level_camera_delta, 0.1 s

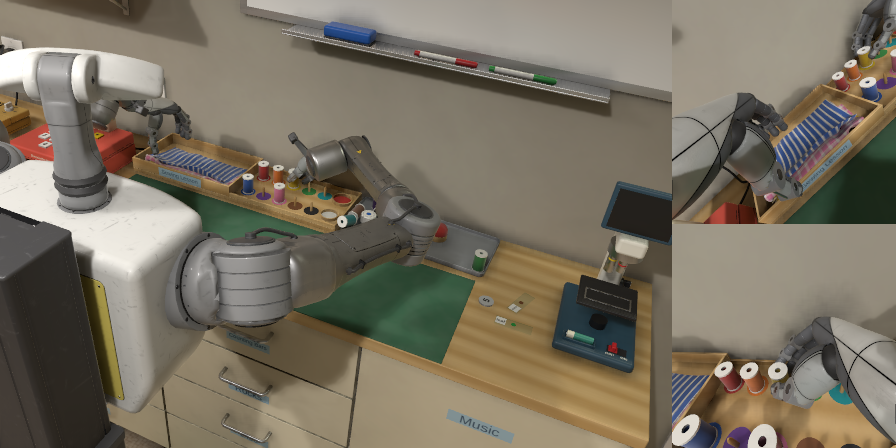R -49 800 1390, -58 74 36, 52 0 85, 22, tips 16 32 134, 25 70 135, 7 70 135, -11 66 131. L -365 732 1403, 8 99 11, -60 14 -79, 77, tips 11 -4 134, 25 -97 135, 6 -98 135, -12 -98 131. Base. Camera 851, 4 56 83, 100 -7 0

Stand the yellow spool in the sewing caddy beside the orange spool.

R500503500500500500485t500507498i500496499m500498499r500500500 L500500500500500500499t500499499i500500500m500500500r500500500 B500500500
